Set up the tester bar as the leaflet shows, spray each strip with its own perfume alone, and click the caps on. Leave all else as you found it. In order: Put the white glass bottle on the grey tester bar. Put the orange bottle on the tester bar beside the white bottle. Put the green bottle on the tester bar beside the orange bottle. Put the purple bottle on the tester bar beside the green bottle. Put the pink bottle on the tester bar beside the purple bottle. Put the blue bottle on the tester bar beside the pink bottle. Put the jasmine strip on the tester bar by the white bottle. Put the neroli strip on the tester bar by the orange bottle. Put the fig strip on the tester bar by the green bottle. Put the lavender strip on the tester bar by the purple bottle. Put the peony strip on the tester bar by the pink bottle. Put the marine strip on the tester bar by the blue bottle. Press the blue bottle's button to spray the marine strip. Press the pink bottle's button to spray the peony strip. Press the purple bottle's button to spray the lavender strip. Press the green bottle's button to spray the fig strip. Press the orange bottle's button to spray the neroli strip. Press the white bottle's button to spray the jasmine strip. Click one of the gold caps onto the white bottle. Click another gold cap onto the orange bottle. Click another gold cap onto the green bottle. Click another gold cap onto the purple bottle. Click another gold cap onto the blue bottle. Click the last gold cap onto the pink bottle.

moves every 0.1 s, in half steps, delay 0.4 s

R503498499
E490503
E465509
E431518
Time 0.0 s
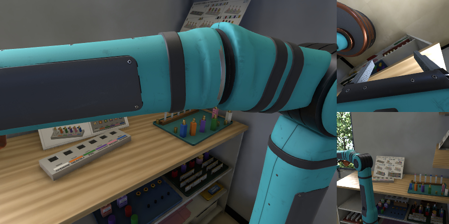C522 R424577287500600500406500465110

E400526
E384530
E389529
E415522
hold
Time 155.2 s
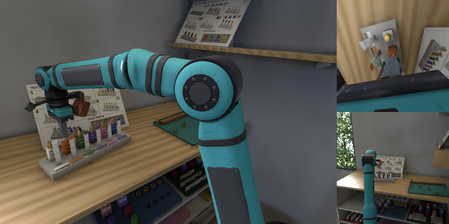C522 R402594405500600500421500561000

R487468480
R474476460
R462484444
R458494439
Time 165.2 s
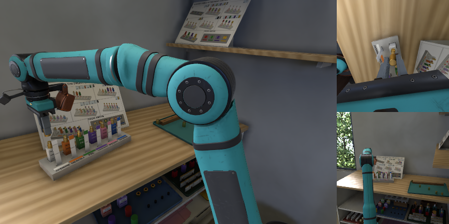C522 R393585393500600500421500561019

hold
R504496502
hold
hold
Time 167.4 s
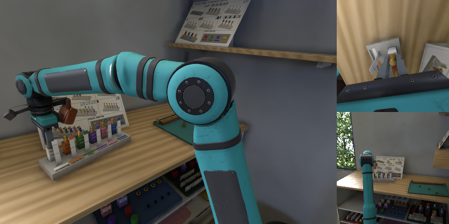C522 R393598393499600500421499561019

R502500499
R502490499
R502486499
hold
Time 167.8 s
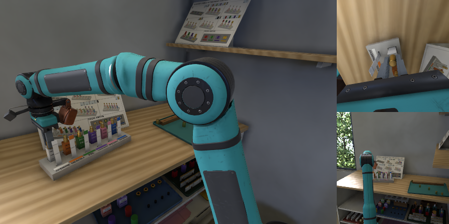C522 R393598393499600500421499561019

R504488499
hold
hold
hold
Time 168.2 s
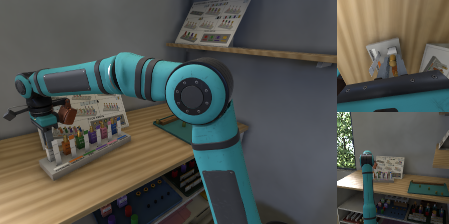C522 R393597393499600499421500561019

R502500499
R502504499
R502506499
R503502498500500500513
hold
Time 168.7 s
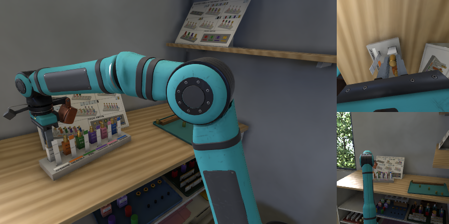C522 R393597393499600500421500561019

hold
hold
R503494500
R503480500
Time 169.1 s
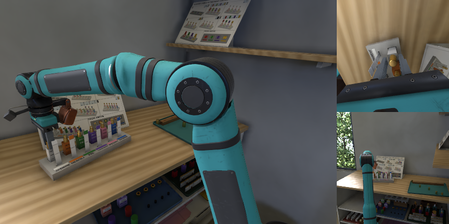C522 R393598393499600500421500561032

R503460500502500499500
R506422505
R517392515502502499504
R542380538500506500500
R567392564500510500500
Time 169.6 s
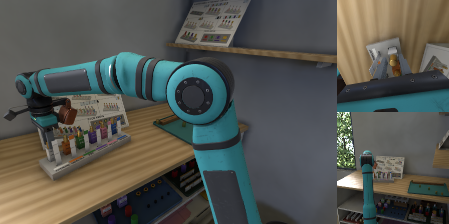C522 R393597393499600500421500561032

R592426588500514500500
R604458603500516500500
R613490609500516500500
R615510612500516500500
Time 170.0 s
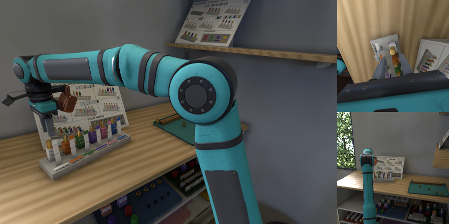C522 R397581397500600500422500562036

R615520612501516499500
R616526610501518499500
R614528612501518499500
R616530613503518500500
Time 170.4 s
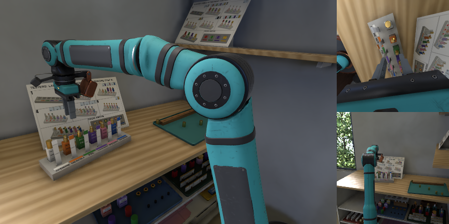C522 R413574414500600500428500569036

R616530613503516500500
R615530612501518498500
R615528612501516498500
R615530613501518498500
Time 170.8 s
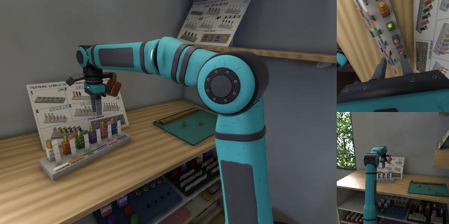C522 R432578432500600500435500576036

R616530613500518500500
R614530613502518501500
R615530613503518499500
R614532612503516499500
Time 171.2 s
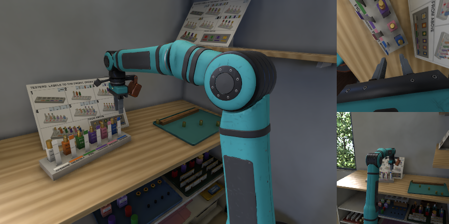C522 R448583449500600500442500581036

R613536612501516498500
R610544608501516498500
R597566595501514498500
R578584576501512498500
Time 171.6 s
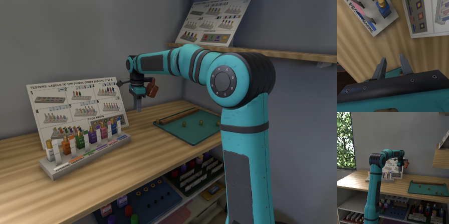C522 R466588468499600500450500587036

R550584549
R526570525
R508540508
hold
